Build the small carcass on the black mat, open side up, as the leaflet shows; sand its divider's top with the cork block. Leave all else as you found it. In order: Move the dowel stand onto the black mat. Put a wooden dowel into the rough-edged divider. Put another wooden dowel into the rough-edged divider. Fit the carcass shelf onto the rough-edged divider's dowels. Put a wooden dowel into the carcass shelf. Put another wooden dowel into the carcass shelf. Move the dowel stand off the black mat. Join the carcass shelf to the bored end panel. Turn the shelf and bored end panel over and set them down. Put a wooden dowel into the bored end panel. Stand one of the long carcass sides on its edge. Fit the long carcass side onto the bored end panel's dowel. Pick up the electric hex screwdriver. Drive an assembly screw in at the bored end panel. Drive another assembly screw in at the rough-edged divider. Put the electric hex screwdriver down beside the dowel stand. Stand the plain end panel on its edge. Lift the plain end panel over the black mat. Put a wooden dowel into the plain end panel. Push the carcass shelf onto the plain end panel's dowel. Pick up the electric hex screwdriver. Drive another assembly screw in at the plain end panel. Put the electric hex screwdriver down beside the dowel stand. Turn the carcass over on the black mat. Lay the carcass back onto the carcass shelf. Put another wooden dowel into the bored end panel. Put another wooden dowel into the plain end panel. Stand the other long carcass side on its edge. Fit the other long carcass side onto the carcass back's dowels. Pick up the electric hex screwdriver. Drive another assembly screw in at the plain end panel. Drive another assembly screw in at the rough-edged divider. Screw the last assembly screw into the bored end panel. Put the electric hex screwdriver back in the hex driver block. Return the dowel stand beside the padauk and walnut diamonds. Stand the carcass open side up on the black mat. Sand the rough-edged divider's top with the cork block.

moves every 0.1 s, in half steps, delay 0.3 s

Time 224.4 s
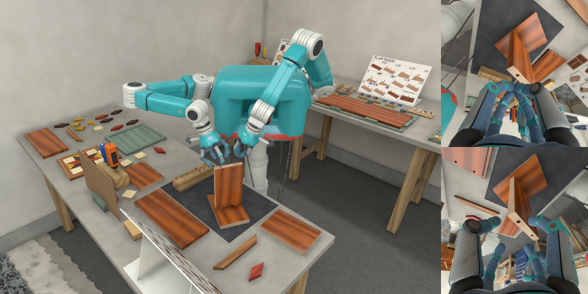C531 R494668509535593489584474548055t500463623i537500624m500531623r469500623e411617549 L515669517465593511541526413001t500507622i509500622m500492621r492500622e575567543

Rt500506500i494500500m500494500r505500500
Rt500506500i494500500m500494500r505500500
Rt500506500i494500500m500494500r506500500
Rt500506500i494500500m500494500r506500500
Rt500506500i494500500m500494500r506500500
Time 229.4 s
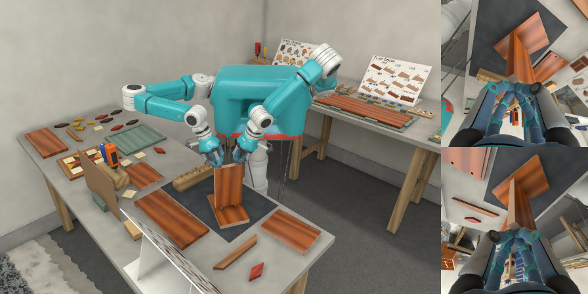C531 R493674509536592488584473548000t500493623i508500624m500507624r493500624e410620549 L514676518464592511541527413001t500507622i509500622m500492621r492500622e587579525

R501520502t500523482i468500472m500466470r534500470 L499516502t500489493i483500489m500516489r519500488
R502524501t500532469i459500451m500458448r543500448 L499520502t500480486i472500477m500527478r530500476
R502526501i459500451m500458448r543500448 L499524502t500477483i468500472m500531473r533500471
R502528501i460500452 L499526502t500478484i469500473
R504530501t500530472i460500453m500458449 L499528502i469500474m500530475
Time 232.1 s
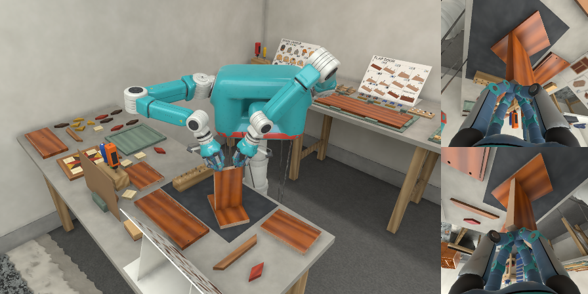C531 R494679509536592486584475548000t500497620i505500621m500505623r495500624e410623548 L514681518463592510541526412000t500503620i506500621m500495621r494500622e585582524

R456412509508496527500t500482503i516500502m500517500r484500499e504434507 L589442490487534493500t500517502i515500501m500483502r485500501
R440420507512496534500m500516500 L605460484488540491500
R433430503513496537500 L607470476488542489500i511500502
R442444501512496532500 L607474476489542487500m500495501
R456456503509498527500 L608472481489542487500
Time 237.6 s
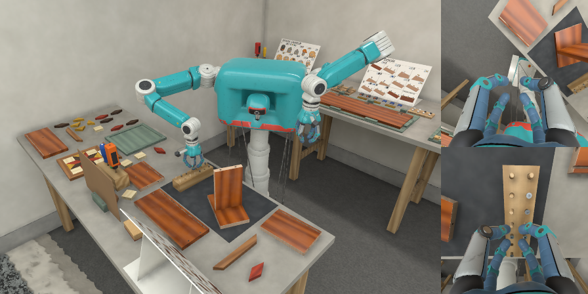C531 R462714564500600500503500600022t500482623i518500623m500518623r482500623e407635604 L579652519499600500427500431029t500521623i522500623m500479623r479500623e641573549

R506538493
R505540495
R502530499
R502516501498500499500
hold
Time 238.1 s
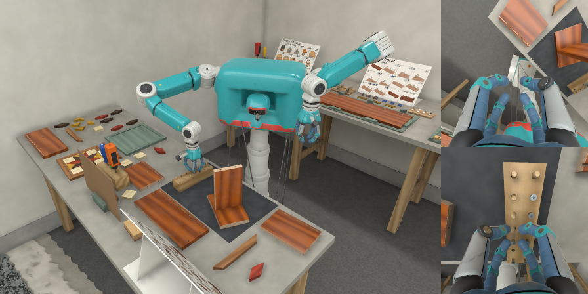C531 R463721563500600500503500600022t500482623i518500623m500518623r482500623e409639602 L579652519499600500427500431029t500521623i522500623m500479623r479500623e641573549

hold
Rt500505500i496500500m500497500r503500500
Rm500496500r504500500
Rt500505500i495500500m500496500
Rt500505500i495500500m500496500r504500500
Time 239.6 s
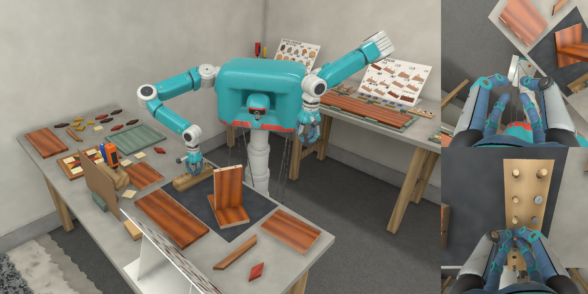C531 R463723563500600500503500600004t500493623i508500624m500510623r491500624e409641602 L579652519499600500427500431029t500521623i522500623m500479623r479500623e641573549

Rt500523482r532500471
Ri468500472r530500473
Rt500521483m500462467
hold
Rt500519486i470501475m500465471r528501477
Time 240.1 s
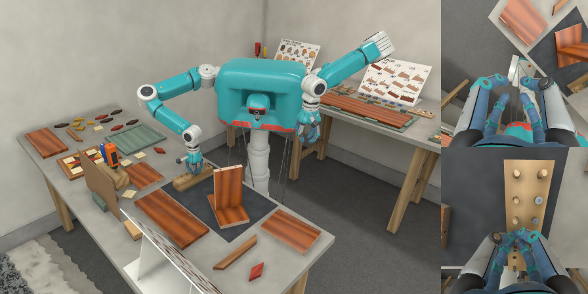C531 R463723562500600499503501600001t500497622i506500622m500512624r494500622e409641602 L579652519499600500427500431029t500521623i522500623m500479623r479500623e641573549

Rt500516488i475500481m500470478r523500483
hold
Rt500517488
hold
hold
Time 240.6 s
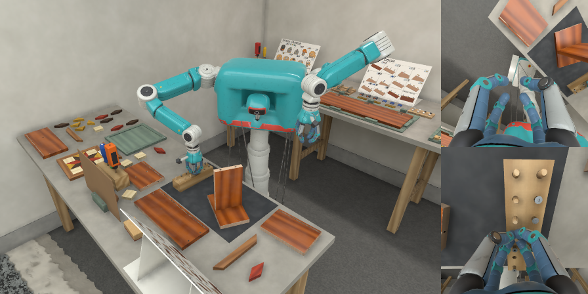C531 R463723563500600500503500600002t500496622i507500623m500511624r493500622e409641602 L579652519499600500427500431029t500521623i522500623m500479623r479500623e641573549

hold
hold
hold
hold
hold
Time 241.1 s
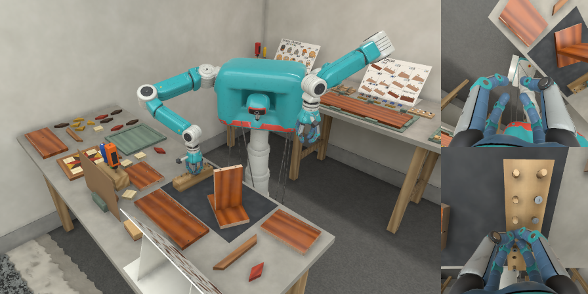C531 R463723563500600500503500600002t500496622i507500623m500511624r493500622e409641602 L579652519499600500427500431029t500521623i522500623m500479623r479500623e641573549

hold
hold
hold
hold
hold
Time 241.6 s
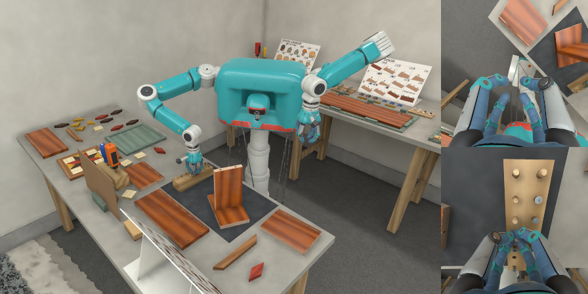C531 R463723563500600500503500600002t500496622i507500623m500511624r493500622e409641602 L579652519499600500427500431029t500521623i522500623m500479623r479500623e641573549

hold
hold
hold
hold
hold
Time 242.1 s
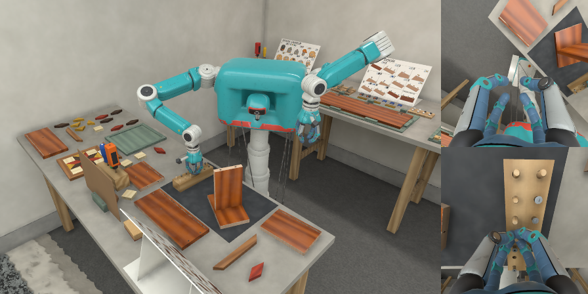C531 R463723563500600500503500600002t500496622i507500623m500511624r493500622e409641602 L579652519499600500427500431029t500521623i522500623m500479623r479500623e641573549

hold
hold
hold
hold
hold
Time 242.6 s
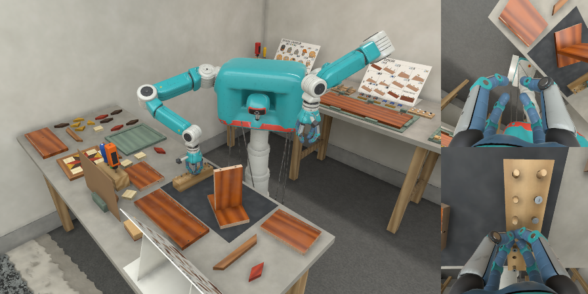C531 R463723563500600500503500600002t500496622i507500623m500511624r493500622e409641602 L579652519499600500427500431029t500521623i522500623m500479623r479500623e641573549

hold
hold
hold
hold
hold
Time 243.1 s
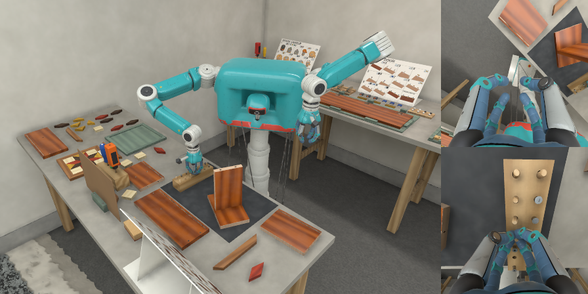C531 R463723563500600500503500600002t500496622i507500623m500511624r493500622e409641602 L579652519499600500427500431029t500521623i522500623m500479623r479500623e641573549

hold
hold
hold
hold
hold
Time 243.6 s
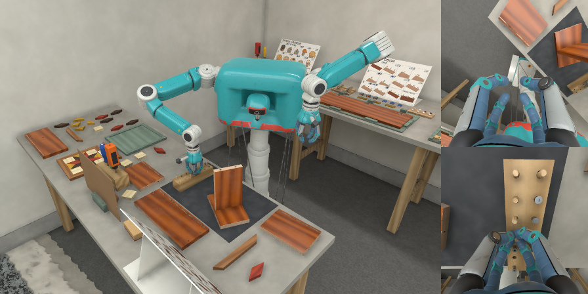C531 R463723563500600500503500600002t500496622i507500623m500511624r493500622e409641602 L579652519499600500427500431029t500521623i522500623m500479623r479500623e641573549

hold
hold
hold
hold
hold
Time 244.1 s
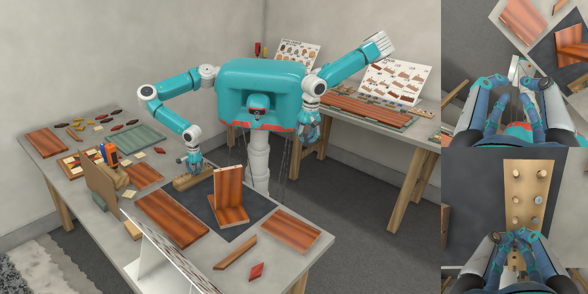C531 R463723563500600500503500600002t500496622i507500623m500511624r493500622e409641602 L579652519499600500427500431029t500521623i522500623m500479623r479500623e641573549

hold
hold
hold
hold
hold
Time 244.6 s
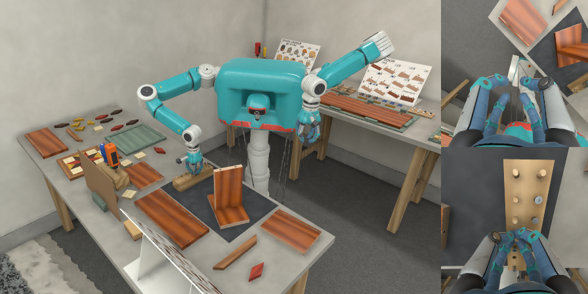C531 R463723563500600500503500600002t500496622i507500623m500511624r493500622e409641602 L579652519499600500427500431029t500521623i522500623m500479623r479500623e641573549

hold
hold
hold
hold
hold
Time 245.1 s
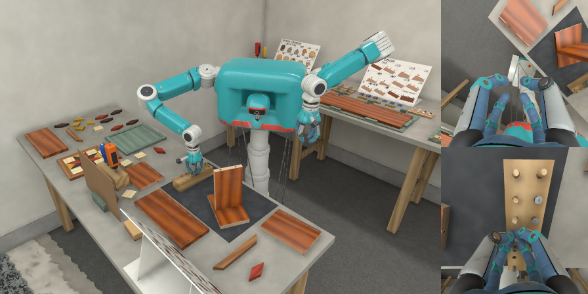C531 R463723563500600500503500600002t500496622i507500623m500511624r493500622e409641602 L579652519499600500427500431029t500521623i522500623m500479623r479500623e641573549

hold
hold
hold
hold
hold
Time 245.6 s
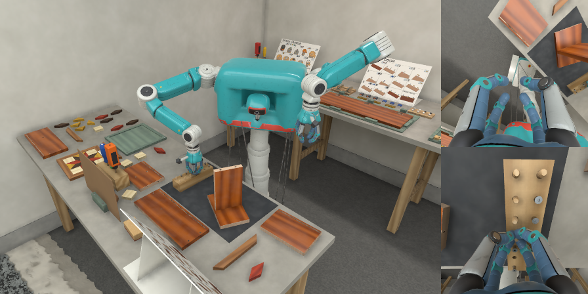C531 R463723563500600500503500600002t500496622i507500623m500511624r493500622e409641602 L579652519499600500427500431029t500521623i522500623m500479623r479500623e641573549

hold
hold
hold
hold
hold
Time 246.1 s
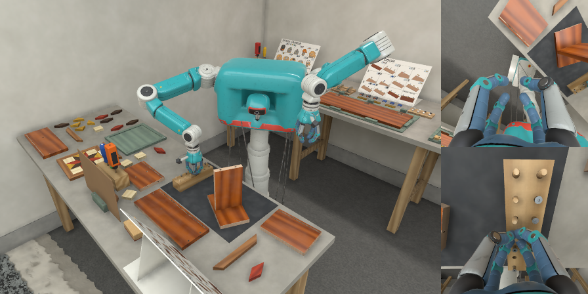C531 R463723563500600500503500600002t500496622i507500623m500511624r493500622e409641602 L579652519499600500427500431029t500521623i522500623m500479623r479500623e641573549

hold
hold
hold
hold
hold
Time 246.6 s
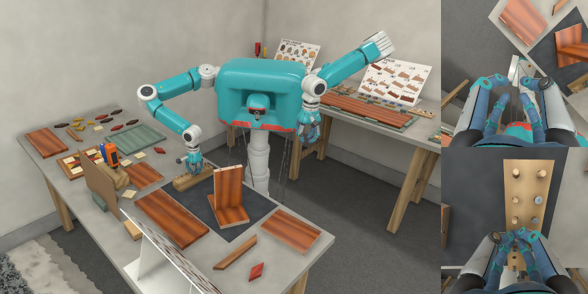C531 R463723563500600500503500600002t500496622i507500623m500511624r493500622e409641602 L579652519499600500427500431029t500521623i522500623m500479623r479500623e641573549

hold
hold
hold
hold
hold
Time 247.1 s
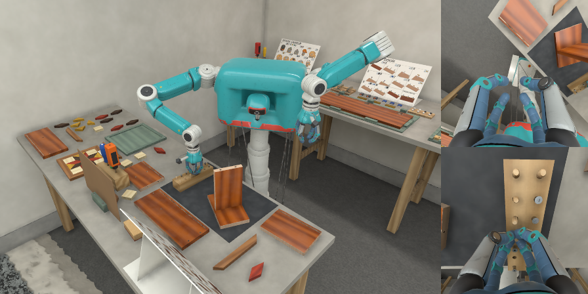C531 R463723563500600500503500600002t500496622i507500623m500511624r493500622e409641602 L579652519499600500427500431029t500521623i522500623m500479623r479500623e641573549

hold
hold
hold
hold
Rr524499482
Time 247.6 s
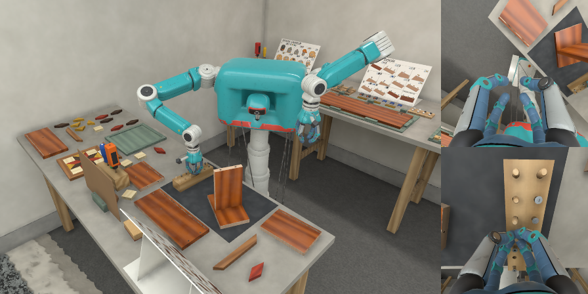C531 R463723563500600500503500600002t500496622i507500623m500511624r493500622e409641602 L579652519499600500427500431029t500521623i522500623m500479623r479500623e641573549

Rr524499482
Rr524499482
hold
Rr524499482
Rr524499482
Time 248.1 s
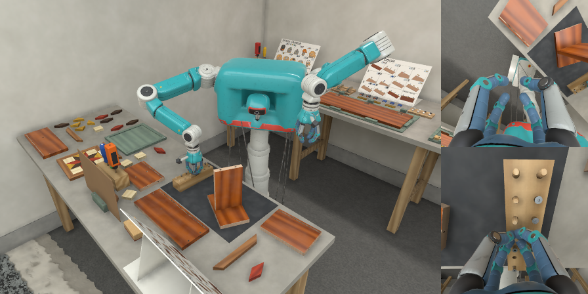C531 R463723563500600500503500600002t500496622i507500623m500511624r493500622e409641602 L579652519499600500427500431029t500521623i522500623m500479623r479500623e641573549

Rr524499482
Rr524499482
Rr524499482
Rr524499482
Rr524499482
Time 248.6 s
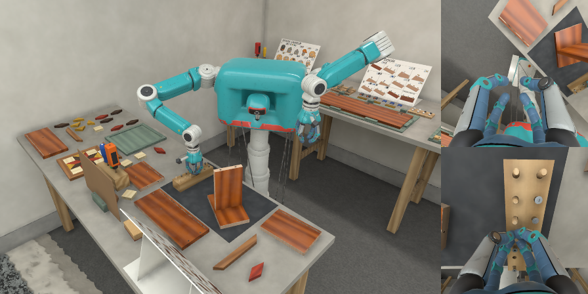C531 R463723563500600500503500600002t500496622i507500623m500511624r493500622e409641602 L579652519499600500427500431029t500521623i522500623m500479623r479500623e641573549

Rr524499482
Rr524499482
Rr524499482
Rr524499482
Rr524499482
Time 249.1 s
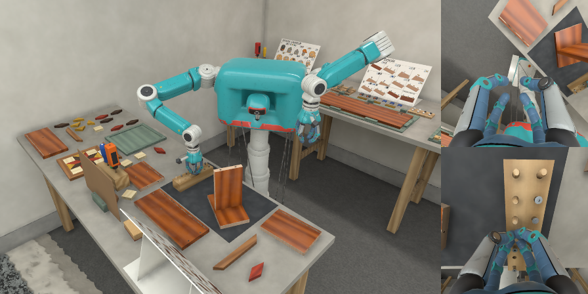C531 R463723563500600500503500600002t500496622i507500623m500511624r493500622e409641602 L579652519499600500427500431029t500521623i522500623m500479623r479500623e641573549

Rt500512492i481500487m500478486r517499488
Rt500504498i494500497m500493497r505500497
Rt500499500i501500500m500501500r499500500
Rt500497500i503500500m500502499r498500500
Rt500496500i503500500m500503500r497500500
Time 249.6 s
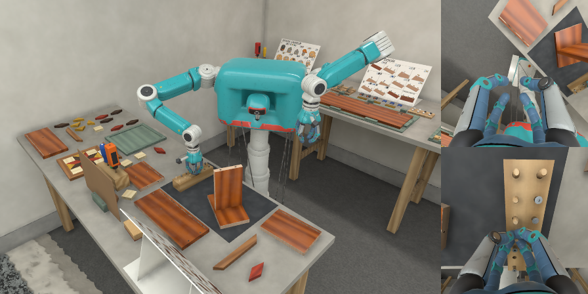C531 R463723563500600500503500600003t500496622i507500623m500512624r493500622e409641602 L579652519499600500427500431029t500521623i522500623m500479623r479500623e641573549

Rt500494500i504500500m500503500r496500500
Rt500494500i505500500m500503499r494500500
Rt500495501m500500499r496500501
Rt500497501m500499499
hold
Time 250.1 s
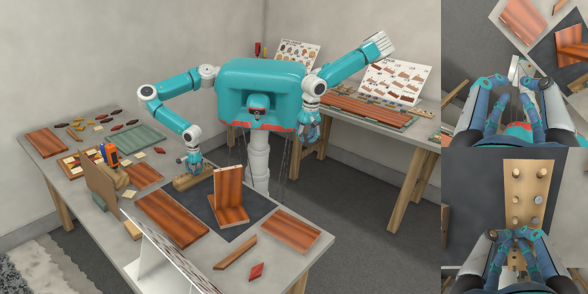C531 R463723563500600500503500600013t500489622i512500623m500516624r488500622e409641602 L579652519499600500427500431029t500521623i522500623m500479623r479500623e641573549

Rt500499500
Rm500499500
hold
R501498504
R500500506
hold
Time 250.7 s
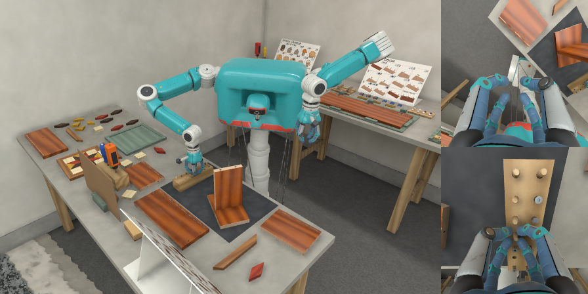C531 R463723563500600500503500600015t500486623i514500623m500515623r485500623e409641602 L579652519499600500427500431029t500521623i522500623m500479623r479500623e641573549

hold
Rt500505500i495500500m500495500r505500500
hold
Rt500505500m500495500r505500500
Rt500505500i495500500m500494500r506500500
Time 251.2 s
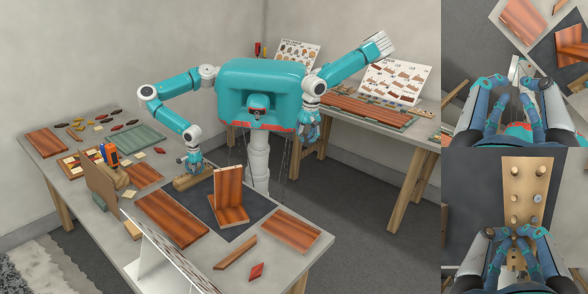C531 R463723563500600500503500600013t500487623i514500623m500514623r486500623e409641602 L579652519499600500427500431029t500521623i522500623m500479623r479500623e641573549

Rt500502500i495500500m500494500r506500500
Ri498500499m500498499r502500499
Rt500511493i484500490m500483489r516500489
Rt500521485i472500477m500471476r528500476
Rt500525480i466500470m500466469r534500469
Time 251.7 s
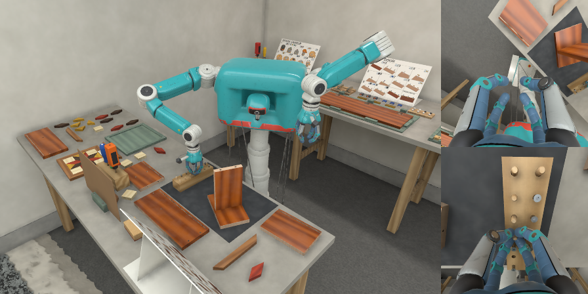C531 R463723563500600500503500600005t500491624i509500624m500510625r491500625e409641602 L579652520499600500427500431029t500521623i522500623m500479623r479500623e641573549

Rr532500471
Rt500523482
hold
hold
hold
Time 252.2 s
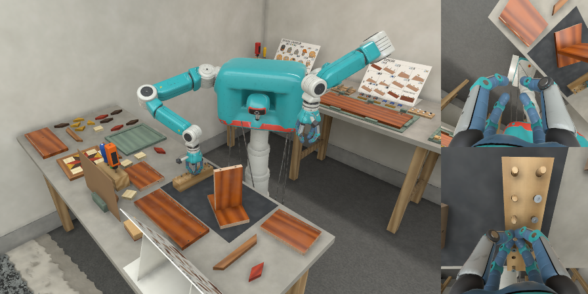C531 R463723563500600500503500600001t500493622i508500623m500508623r493500622e409641602 L579652519499600500427500431029t500521623i522500623m500479623r479500623e641573549

hold
hold
hold
hold
hold
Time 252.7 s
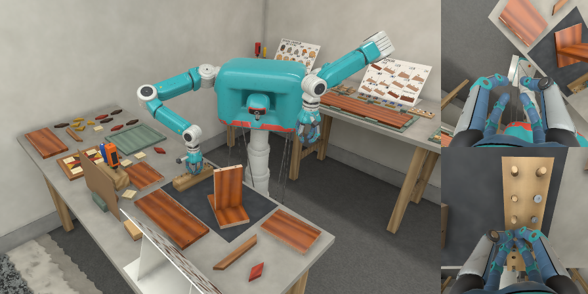C531 R463723563500600500503500600001t500493622i508500623m500508623r493500622e409641602 L579652519499600500427500431029t500521623i522500623m500479623r479500623e641573549

hold
hold
hold
hold
hold
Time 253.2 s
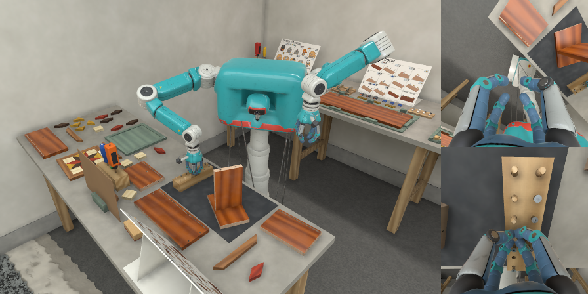C531 R463723563500600500503500600001t500493622i508500623m500508623r493500622e409641602 L579652519499600500427500431029t500521623i522500623m500479623r479500623e641573549

hold
hold
Ri467500470r531500473
hold
hold
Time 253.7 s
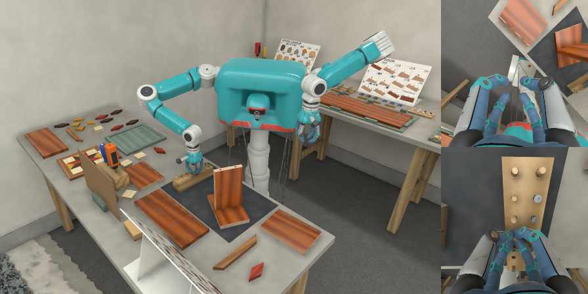C531 R463723563500600500503500600001t500493622i508500623m500508623r493500622e409641602 L579652519499600500427500431029t500521623i522500623m500479623r479500623e641573549

hold
hold
hold
hold
hold
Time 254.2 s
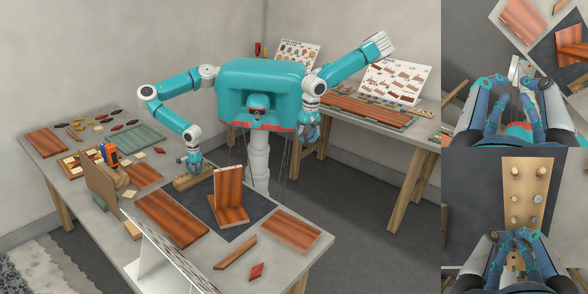C531 R463723563500600500503500600001t500493622i508500622m500508623r493500622e409641602 L579652519499600500427500431029t500521623i522500623m500479623r479500623e641573549

hold
hold
hold
hold
hold
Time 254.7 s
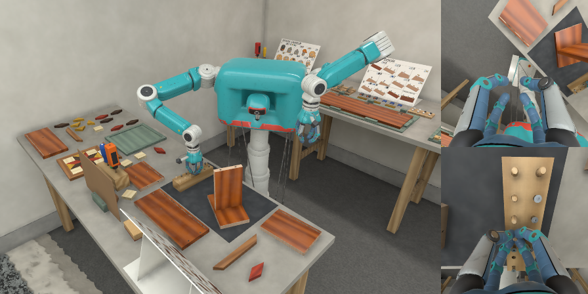C531 R463723563500600500503500600001t500493622i508500622m500508623r493500622e409641602 L579652519499600500427500431029t500521623i522500623m500479623r479500623e641573549

hold
hold
hold
Rm501466469
hold
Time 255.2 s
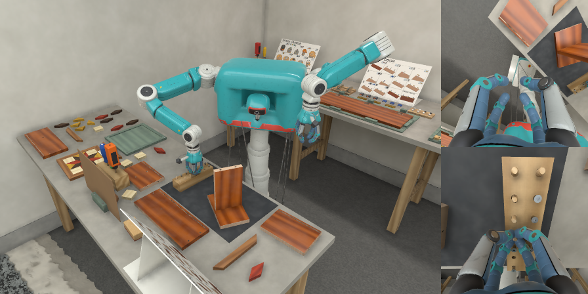C531 R463723563500600500503500600001t500493622i508500622m500508623r493500622e409641602 L579652519499600500427500431029t500521623i522500623m500479623r479500623e641573549

hold
hold
hold
hold
hold
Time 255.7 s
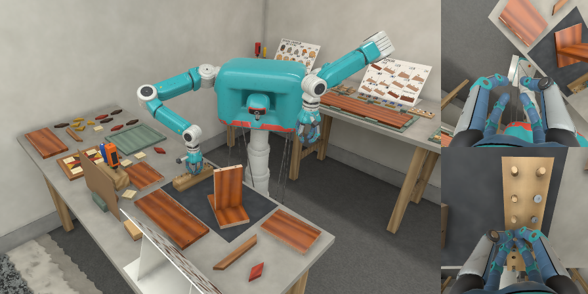C531 R463723563500600500503500600001t500493622i508500622m500508623r493500622e409641602 L579652519499600500427500431029t500521623i522500623m500479623r479500623e641573549

hold
hold
hold
hold
hold
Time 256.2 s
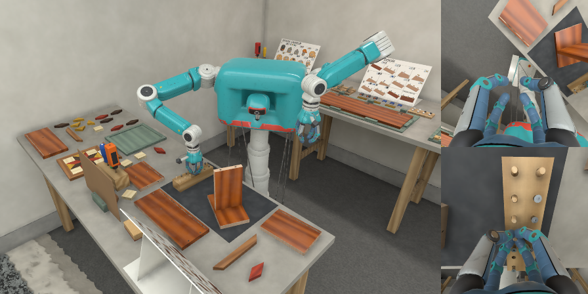C531 R463723563500600500503500600001t500493622i508500622m500508623r493500622e409641602 L579652519499600500427500431029t500521623i522500623m500479623r479500623e641573549

hold
hold
hold
hold
hold
